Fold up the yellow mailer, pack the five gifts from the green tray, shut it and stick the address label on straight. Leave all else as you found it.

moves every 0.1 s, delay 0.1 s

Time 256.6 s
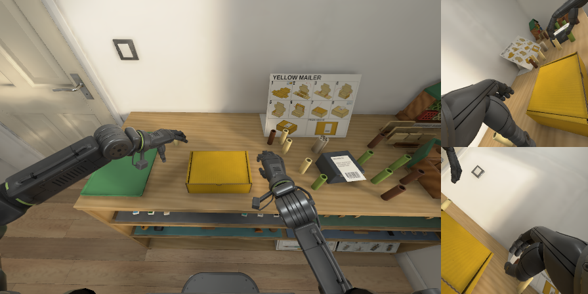C549 R540615326493578562495437578019t513525603i518556605m504558605r489559602l477561592e578625220 L462611336519596522434529431081t512511603i518411604m503410605r490410602l476412586e384579259 E500549

R574497496518505499500 L495496465
R575500489513502499500
R574502483508500499500
R573503480506498500500
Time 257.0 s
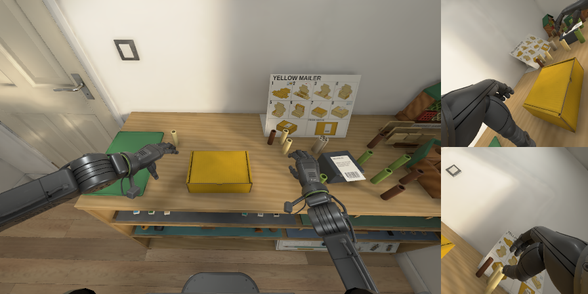C549 R569614326497561579499421561026t512520605i518559606m504558606r489559602l477561592e590616204 L459610323519594528446534423081t512511603i518411604m503410605r490410602l476412586e378574247 E500549

R573503477505498500500 L501500499500500500500
R573503476505498500500
R572502476504498500500
R572503477504498500500
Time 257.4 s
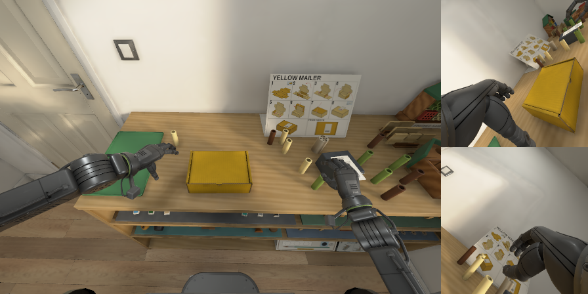C549 R594615318494556583497417556026t512520605i518559606m504558606r489559602l477561592e600604195 L459610323519594528446534423081t512511603i518411604m503410605r490410602l476412586e378574248 E500549

R572503478504498500500
R571507479504498500500
R568514482504498500500e514491509
R556528489503498500500e509504519
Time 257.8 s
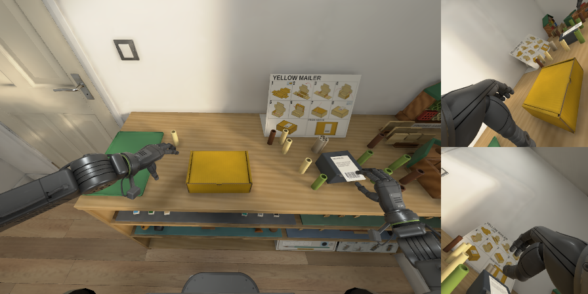C549 R616616312492553585495415553026t512520605i518559606m504558606r489559602l477561592e605598193 L459610323519594528446534423081t512511603i518411604m503410605r490410602l476412586e378574248 E500549

R535547501
R515551509
R503534509500500500500
hold
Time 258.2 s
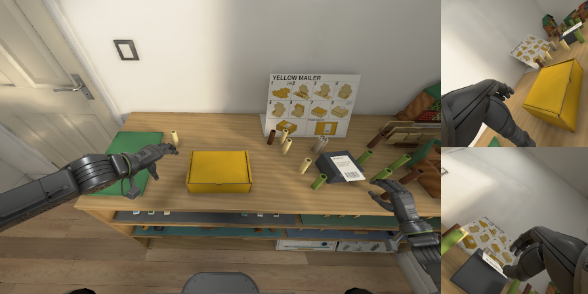C549 R631632311490550586494413550026t512520605i518559606m504558606r489559602l477561592e606603204 L459610323519594528446534423081t512511603i518411604m503410605r490410602l476412586e378574247 E500549

R499502499
hold
hold
hold
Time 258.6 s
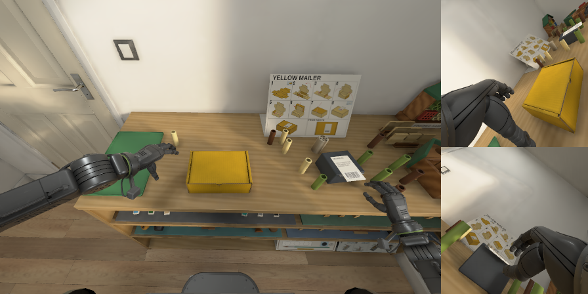C549 R631633312490550586494413550026t512520605i518559606m504558606r489559602l477561592e606604204 L459610323519594528446534423081t512511603i518411604m503410605r490410602l476412586e378574248 E500549

hold
R500499500
hold
hold
hold
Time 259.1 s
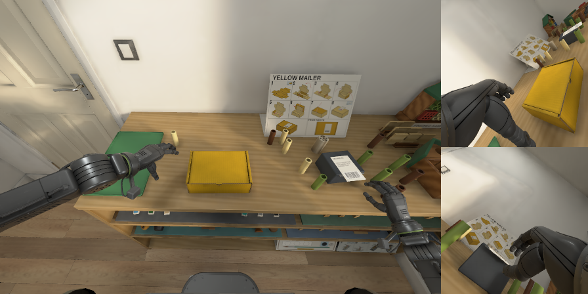C549 R631633312490550586494414550026t512520605i518559606m504558606r489559602l477561592e606604204 L459610323519594528446534423081t512511603i518411604m503410605r490410602l476412586e378574248 E500549

R497504511
R495508522
R494508529
R495505527500501500500
R497502521
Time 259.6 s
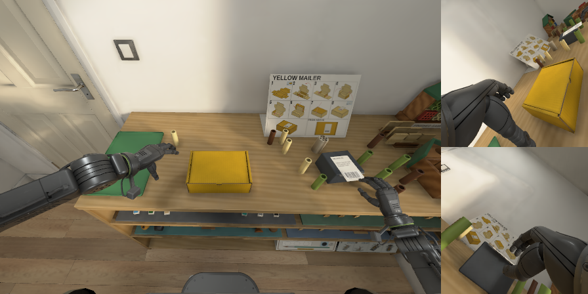C549 R630636320490550586494413550026t512520605i518559606m504558606r489559602l477561592e606607212 L459610323519594528446534423081t512511603i518411604m503410605r490410602l476412586e378574247 E500549

R498500515
L499499498
R499498503
hold
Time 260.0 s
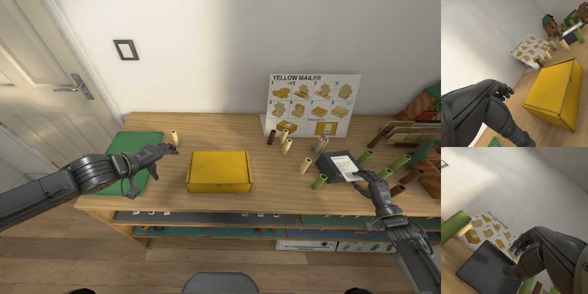C549 R629636325490550586495413550026t512520605i518559606m504558606r489559602l477561592e606608215 L459610322519594528446534423081t512511603i518411604m503410605r490410602l476412586e378574247 E500549

hold
hold
R500500499t500507500i500494500m500494500r500496500l500495500
hold
Ri500494500m500494500r500495500l500495500
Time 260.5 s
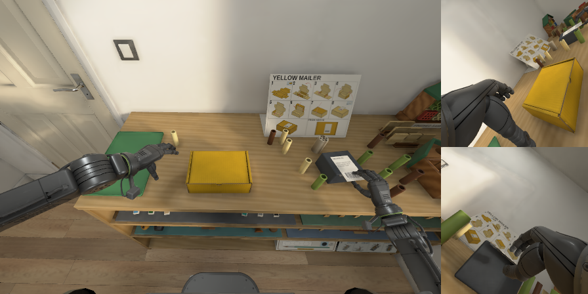C549 R629636325490550586495413550021t512523605i518556606m504556606r489558602l477558592e606608215 L459610322519594528446534423081t512511603i518411604m503410605r490410602l476412586e378574247 E500549

Rt500506500i500493500m500494500r500495500l500495500
Rt500505500i500494500m500494500r500496500l500495500
Rt500505500i500493500m500494500r500495500l500495500
Rt500506500i500493500m500494500r500495500l500495500
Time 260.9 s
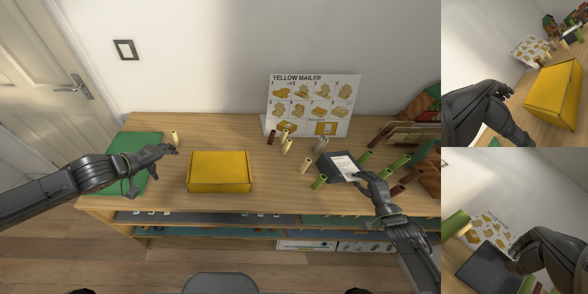C549 R629636325490550586495413550008t512529605i518549606m504549606r489552602l477553592e606608215 L459610322519594528446534423081t512511603i518411604m503410605r490410602l476412586e378574247 E500549

Rt500505499i500494499m500494499r500495500l500495500
Rt500505499i500497499m500498499r500495500l500495500
Rt501507498i499495498m500497498r500491500l500492500
Rt501511496i499493497m500496497r500492500
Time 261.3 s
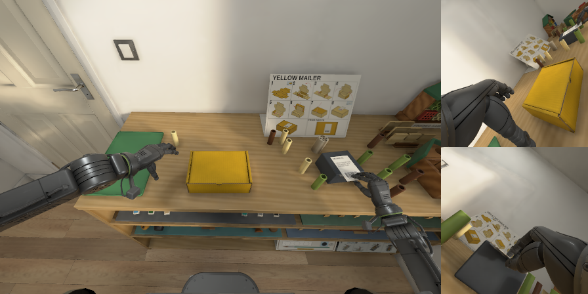C549 R629636325490550586495413550002t512531605i518546606m503546606r489546602l477546592e606608215 L459610323519594528446534423081t512511603i518411604m503410605r490410602l476412586e378574247 E500549

Rt502513495i499491497m500495497
Rr501496498
R500501499500500500500r501495498l500499500
hold
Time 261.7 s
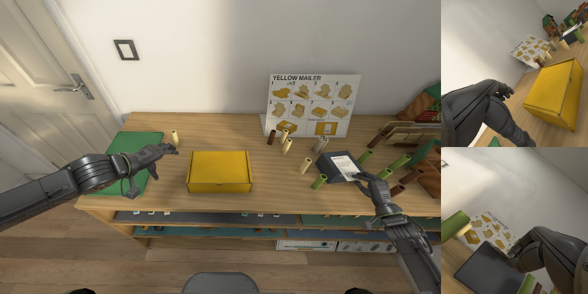C549 R629636325490550586494413549000t512533604i517544606m503545605r489543603l477540592e606608215 L459610323519594528446534423081t512511603i518411604m503410605r490410602l476412586e378574247 E500549

hold
Re496504501
Re489510502
Re482516504
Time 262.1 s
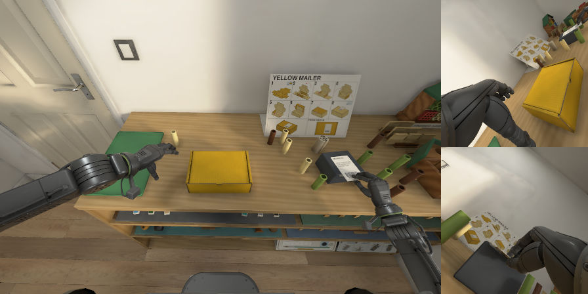C549 R629636325491549586494413549000t512533604i517544606m503545605r489543603l477540592e605609216 L459610323519594528446534423081t512511603i518411604m503410605r490410602l476412586e378574247 E500549

Rt501511496m501497499r502494497e478519506
Re476520508
R500500499e478518509 L503500502
R500495499e486510504 L516502515500503500500
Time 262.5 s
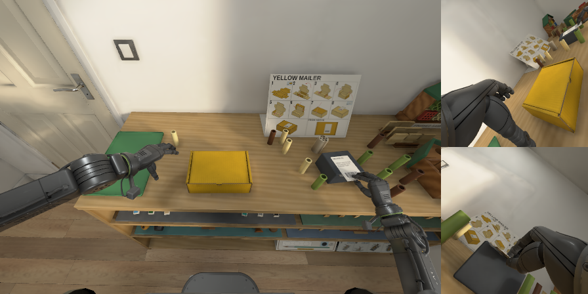C549 R629636325491549586494413549000t513533604i518544606m504545605r489543603l477540592e597616218 L460610323519594528446534423081t512511603i518411604m503410605r490410602l476412586e378574248 E500549

R499487499e496502498 L530504528500506500500
R499476499 L540505537500508500500
R500465498 L543505539499508501500
R500452498r500499499 L543504538500508501500
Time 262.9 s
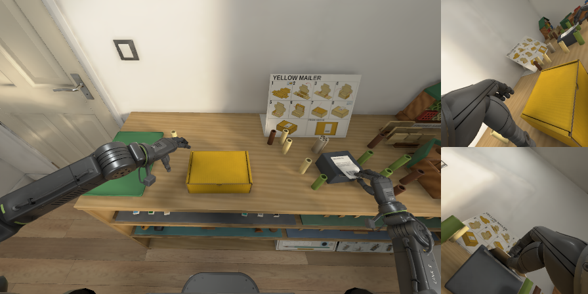C549 R629629325491550586494413550000t512534604i517543606m504544605r490538601l477540592e597615215 L471612334521594525440533427081t512511603i518411604m503410605r490410602l476412586e388585261 E500549

R496443498 L543504538500509501500
R483444500 L542505539500509500500
R468453501501500500500r500502501 L542505540500508500500
R452471502502501500500 L542505540500508500500
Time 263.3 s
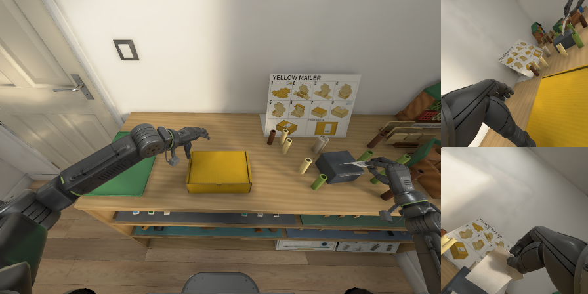C549 R624610325491550586494414550000t512535604i517543606m504544605r490539601l477540592e604607208 L487614348523595521432531434081t512511603i518411604m503410605r490410602l476412586e402590277 E500549

R442486502 L539505537500507500500
R436496503502501500500 L526503524501505500500
R434500503502501500500 L512500511
R434501502502501500500
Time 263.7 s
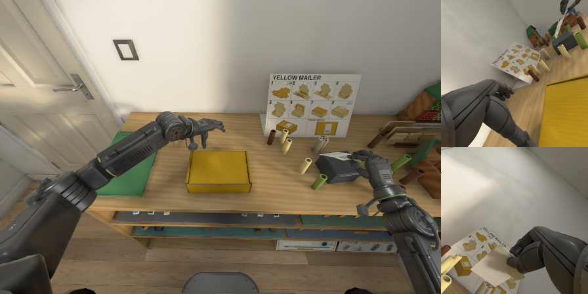C549 R603607326493549587496413549000t512535604i517543606m504544605r490540602l477540592e599609204 L497616358524595520427531439081t512511603i518411604m503410605r490410602l476412586e414590286 E500549

R433501502502501500500
R434501503502501500500
R435501503502501500500
R435502503502501500500e475518510
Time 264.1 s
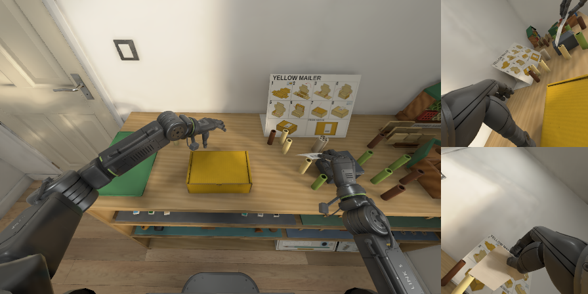C549 R580608328495547588497412547000t512535604i517543606m504544605r490540602l477540592e592615205 L498615358524595520427532439081t512511603i518411604m503410605r490410602l476412586e414590286 E500549

R434502503502501500500e472519512
R434502503e468519513
R434501503501501500500e461519513
R435502503501501500500e456518513
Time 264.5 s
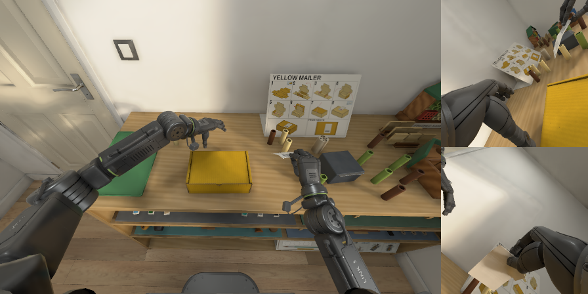C549 R557609330497545589498411545000t512535604i517543606m504544605r490540602l477540592e580622209 L498615358524595520427532439081t512511603i518411604m503410605r490410602l476412586e414590286 E500549

R435502503e460515515
R435502503501500500500e470512519
R435502503501501500500e480509525
R435502503502501500500e486507532
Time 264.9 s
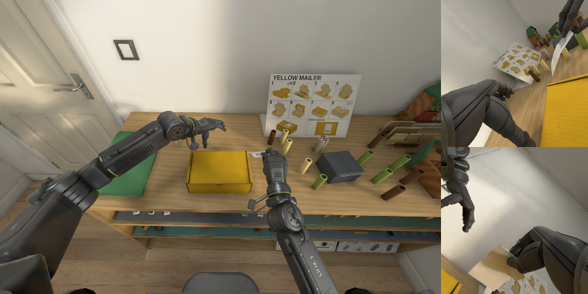C549 R537609331498544590499410544000t512535604i517543606m504544605r490540602l477540592e569626213 L498615358524595520427532439081t512511603i518411604m503410605r490410602l476412586e414590286 E500549

R435502503e489506537
R435502502502500500500e488505542
R440502502e487503542
R460502501501500500500e490501530
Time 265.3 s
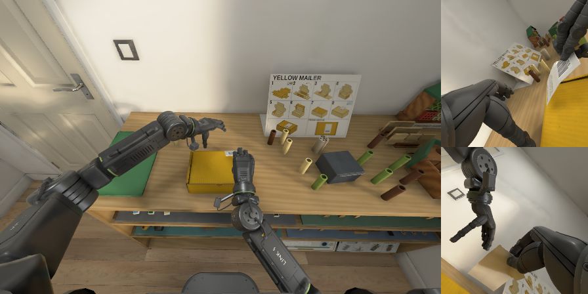C549 R511610333500542591499409542000t512535604i517543606m504544605r490540602l477540592e562629229 L498615358524595520427532439081t512511603i518411604m503410605r490410602l476412586e414590286 E500549

Re496500516
R496500499
hold
hold
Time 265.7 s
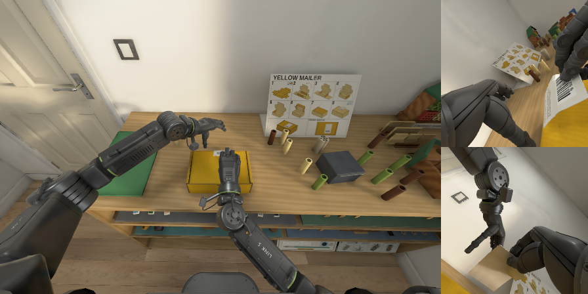C549 R506610333500542591500409542000t512535604i517543606m504544605r490540602l477540592e561629233 L498615358524595520427532439081t512511603i518411604m503410605r490410602l476412586e414590286 E500549

hold
hold
R501500499
R502500499
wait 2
